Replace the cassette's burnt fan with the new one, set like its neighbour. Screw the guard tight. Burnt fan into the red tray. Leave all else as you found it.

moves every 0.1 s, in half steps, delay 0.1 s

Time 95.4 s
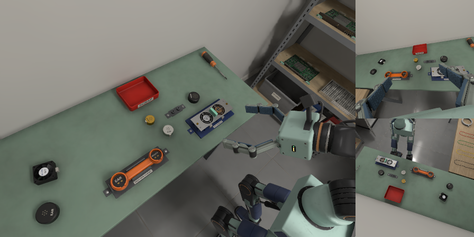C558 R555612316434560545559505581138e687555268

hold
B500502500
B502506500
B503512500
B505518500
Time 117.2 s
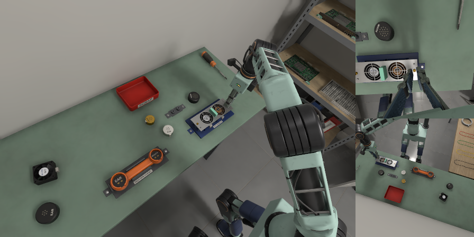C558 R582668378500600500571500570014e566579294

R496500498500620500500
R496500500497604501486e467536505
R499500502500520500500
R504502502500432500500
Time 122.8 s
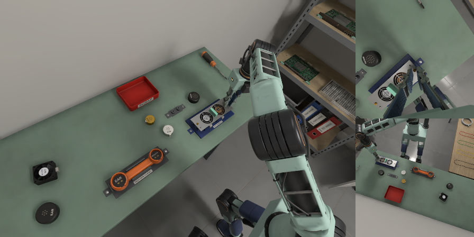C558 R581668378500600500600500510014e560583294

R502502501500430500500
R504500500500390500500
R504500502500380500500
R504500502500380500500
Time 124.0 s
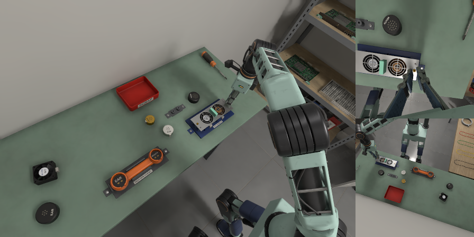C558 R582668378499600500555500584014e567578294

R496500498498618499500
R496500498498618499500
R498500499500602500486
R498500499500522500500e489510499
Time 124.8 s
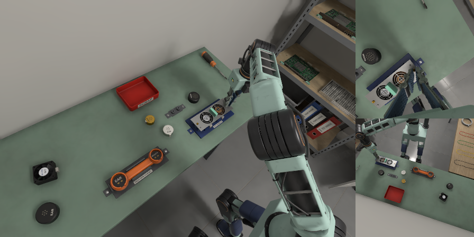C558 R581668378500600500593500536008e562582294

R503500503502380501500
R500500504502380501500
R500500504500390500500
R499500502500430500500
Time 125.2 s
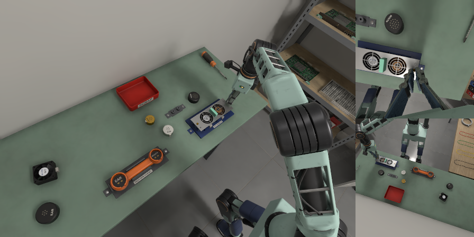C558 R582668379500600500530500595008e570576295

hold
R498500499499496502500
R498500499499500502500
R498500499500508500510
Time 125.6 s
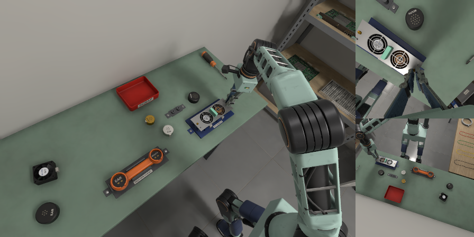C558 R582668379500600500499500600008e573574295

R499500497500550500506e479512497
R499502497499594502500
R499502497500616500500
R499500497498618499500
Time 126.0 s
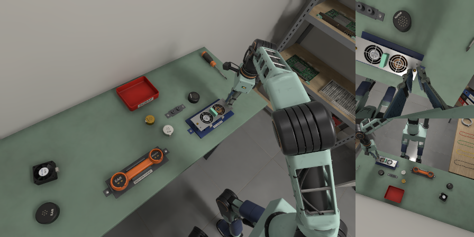C558 R582668379499600500535500594014e569576295

R497500497500618500500
R496500498500620500500
R496500498499618502500
R497500501497602501486e470534504
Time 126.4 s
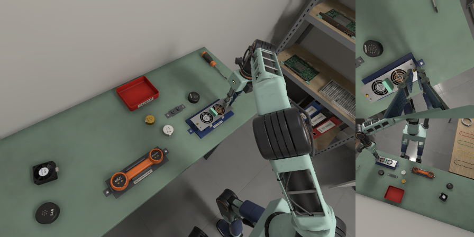C558 R581668378500600500595500532014e562582294

R500500500498522499500
R502502501501432498500
R504500500502390501500
R504500502500380500500
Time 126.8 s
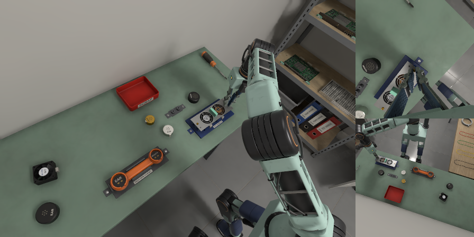C558 R581668378500600500599500514008e560584294

R504500502500380500500
R504500502500380500500
R503500503502380501500
R501500503500398500510
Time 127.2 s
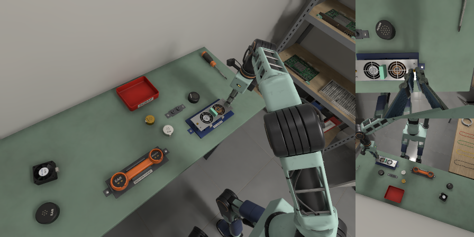C558 R582668379500600500550500586008e568577295

R500500500500482500506
R499500497499568502500e475516497
R497502497499610502500
R497500497500618500500
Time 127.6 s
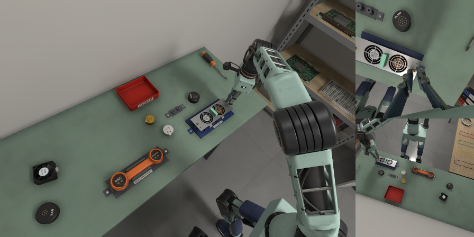C558 R582668379499600500535500594014e569576295

R497500497500620500500
R496500498500618500500
R496500500498620499500
R496500500497602501486
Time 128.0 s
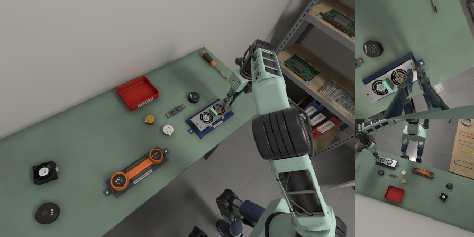C558 R581668378500600500595500532014e561582294

R500502500500518500500
R504500500500430500500
R504500500500388500500e527474499
R504500502502382501500
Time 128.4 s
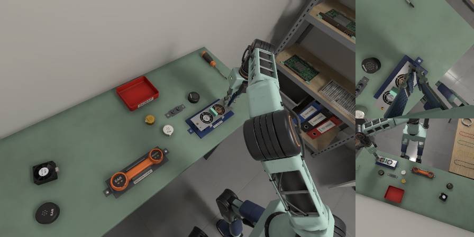C558 R581668378500600500599500515008e560583294

R504500502502382501500
R503500503500380500500
R503500503500380500500
R501500503500396500510
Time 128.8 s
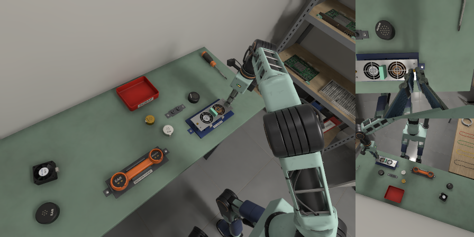C558 R582668379500600500551500586008e567577295

R500500500500482500506
R499500497500570500500
R497500497499612502500
R497500497499620502500e460530497
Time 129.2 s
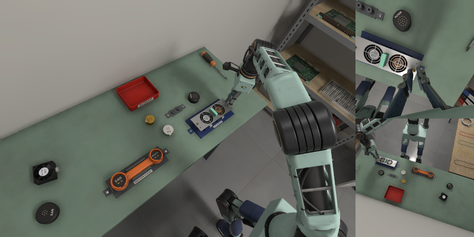C558 R582668379500600500534500594014e569576295

R497500497500620500500
R495500497500620500500
R496500500500620500500
R496500500498604499486
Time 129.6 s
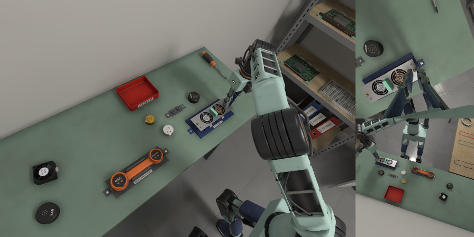C558 R581668378500600500595500532014e561582294

R498500499498518499500
R504500502500432500500
R504500502502388501500
R504500502502380501500
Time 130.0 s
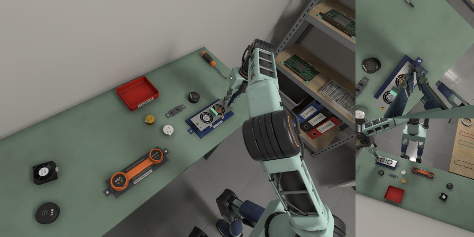C558 R581668378500600499599500515009e560584294

R503500503500380500500e532474502
R503500503500382500500
R501500503500380500500
R500500504502388501500
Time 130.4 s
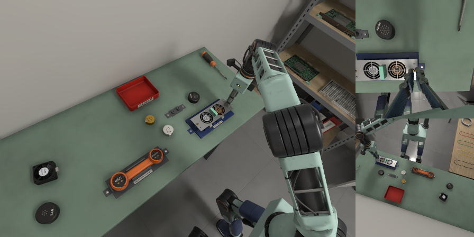C558 R582668379500600500551500586008e567578295

R499500502500430500500
R500500500500474500500
hold
hold
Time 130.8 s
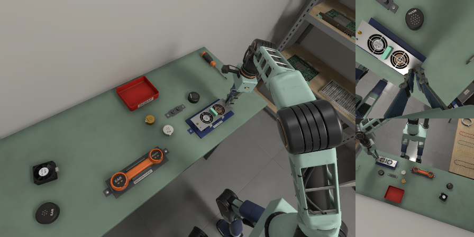C558 R582668379500600500499500600008e572574295

R499500497499550502510
R497500497499600502505
R497500497500618500500e460526497
R497500497500620500500
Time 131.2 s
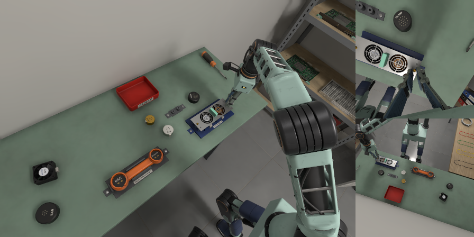C558 R582668379499600500534500594014e569576295

R497500497500620500500
R498500499497620501500
R496500500497618501500
R496500500500602500487
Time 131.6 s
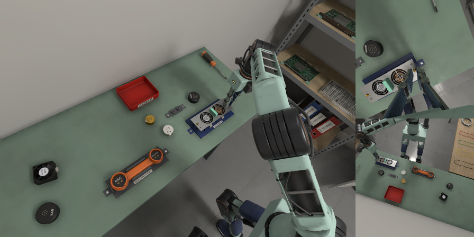C558 R581668378500600500595501532013e561582294

R498500499500520500500e490510498
R504502500500430500500
R504500502500390500500
R504500502500380500500
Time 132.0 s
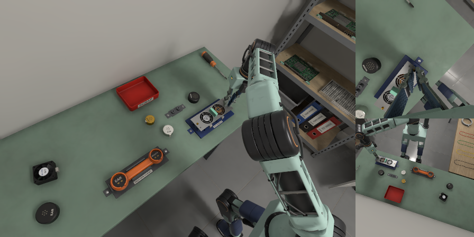C558 R581668378500600500599501515008e560584294

R503500503500380500500
R503500503502382501500
R501502503502380501500
R501500503502390501500
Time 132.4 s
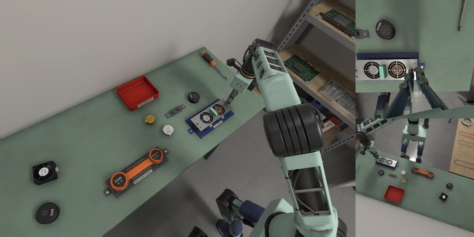C558 R582668379500600500550500586008e567577295

R499496502500430500500
R500494500500474500500
hold
R500492500
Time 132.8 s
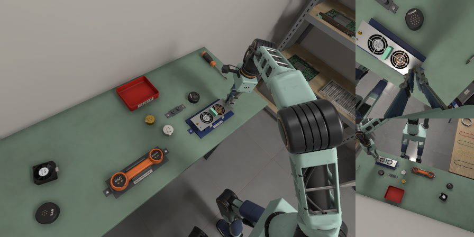C558 R582668379500600500499500600008e572574295

hold
hold
R499498497499550502510e481512498
R498500495499600502506
R497502497500618500500
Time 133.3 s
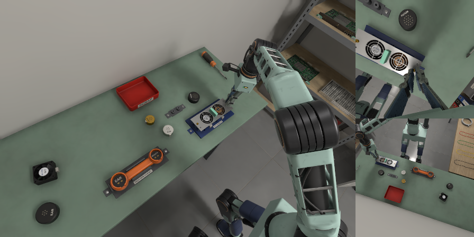C558 R582668379499600500524500597011e571575295

R499504497498620499500
R497502497498620499500
R497502497500618500500
R496502498500618500500
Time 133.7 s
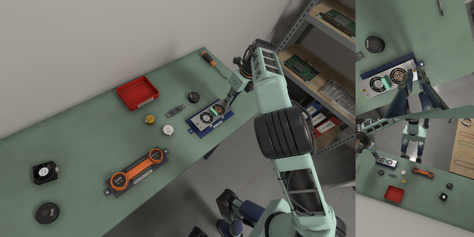C558 R581668378500600500591500542014e563581294

R497500501500602500486
R498500499500520500500e490512502
R503500499500432500500
R504500500500388500500
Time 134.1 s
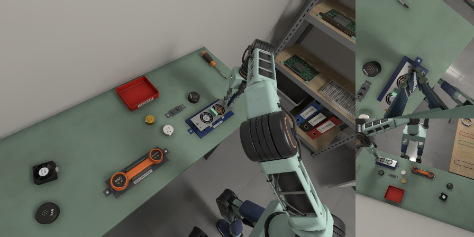C558 R581668378500600500600500504009e558585294

R504500502500380500500
R504500502500380500500
R503500503500380500500
R501500503500380500500
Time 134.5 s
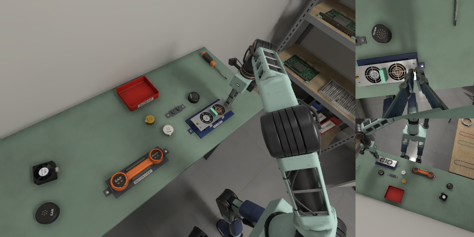C558 R582668378499600500559501581008e565579294

R500500504502390501500
R501496503502432501500
R500492500500476500500
hold
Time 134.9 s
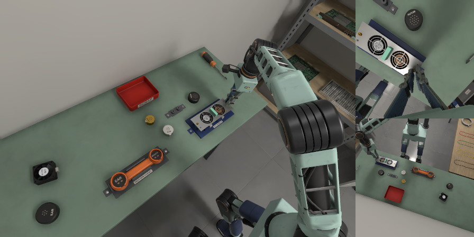C558 R582668379499600500500500600008e572574295

R500498500
R502500501500500500500
hold
hold
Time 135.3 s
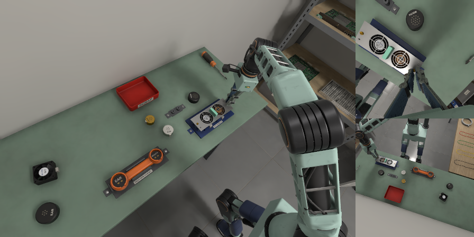C558 R582667379499600500499500600008e572574295

R498496499
R497490501
R489478499500504500500
R475470497500512500500
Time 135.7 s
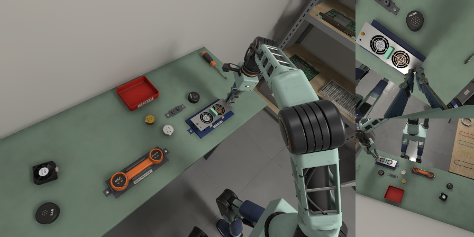C558 R582666379499600500500500600008e573574295

R443476489500526500500
R414488487500540500500
R397498483500548500500e447526477
R395502484500550500500e446530479
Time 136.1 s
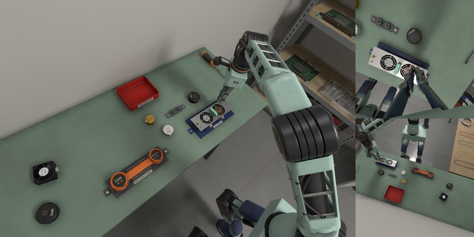C558 R568661377500600500522500597008e568575291

R391504483500550500500
R391504483499550502500
R393504484499550502500
R401508485499548502500
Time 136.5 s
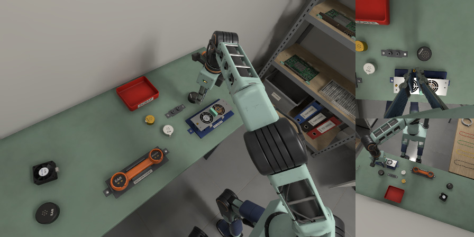C558 R544662373500600500557500582008e557582287

R417518488499540502500
R436528490499530502500
R465528495499518502500
R489522499
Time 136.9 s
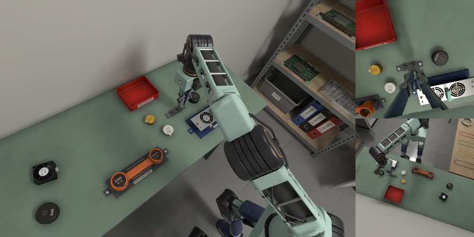C558 R528666371500600499577500564008e550589287

R500510500
hold
hold
R500500500
hold
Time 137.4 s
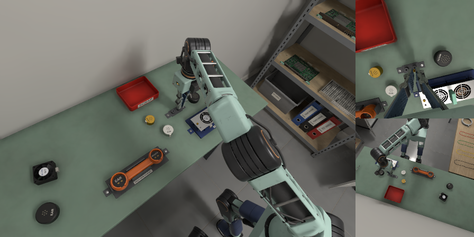C558 R527668371499600499578501563008e549590287

hold
R500502500
R500504500
R500506500
R502506501
R502506501
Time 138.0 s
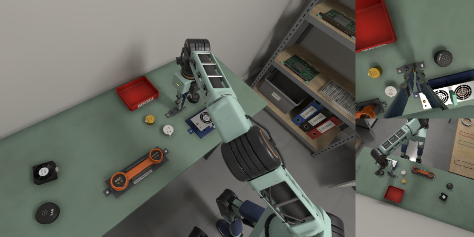C558 R527669371499600499578501563008e549591287

R502506501
R500508500
R500508500
R500510500
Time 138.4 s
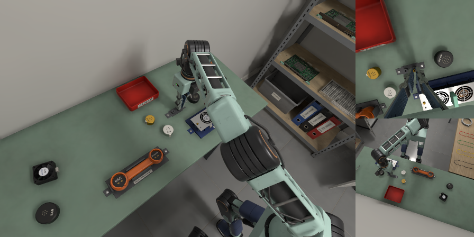C558 R527671371499600499578501563008e549591287

R500510500
R500508500
R500508500
R500508500
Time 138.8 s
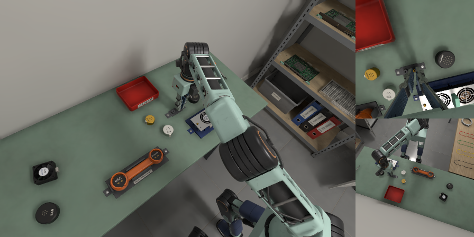C558 R527673371500600499578501563008e548592287

R500508500
R500506500
hold
R500500500
hold
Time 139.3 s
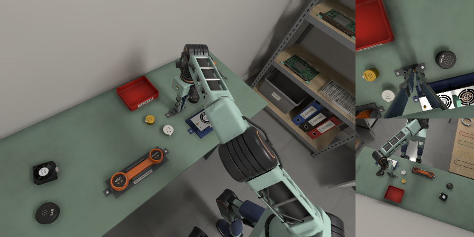C558 R527674371500600500578501563008e548592287

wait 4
R500500500500500500510
R500500500500500500505
hold
hold
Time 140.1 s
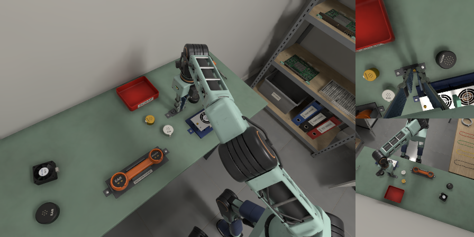C558 R527674371499600499578501563017e548592287

hold
hold
R500492500
R500482500
R501464498
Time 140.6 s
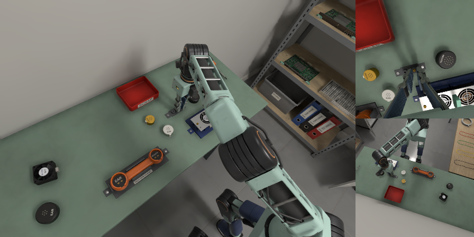C558 R527673371500600499578501563013e548592287

R508452493
R524446472
R542450451
R558466432
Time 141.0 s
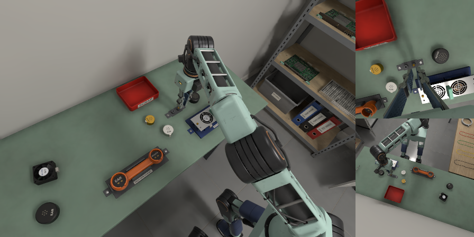C558 R530664369499600500578501563013e550587284

R566490425
R554514435
R539526454
R521528474
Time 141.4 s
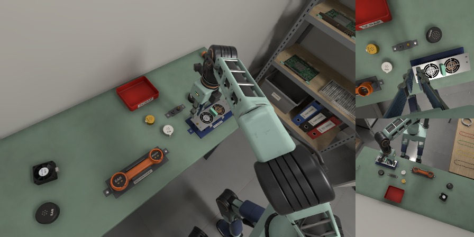C558 R542661354499600500578501563013e556574269

R508520493
R502512501501500498500
hold
hold
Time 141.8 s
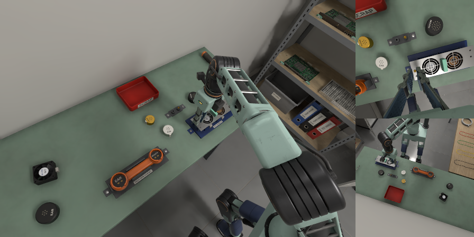C558 R545665351499600500578500563013e556573266

hold
hold
R498502499
R498506499
R500508500
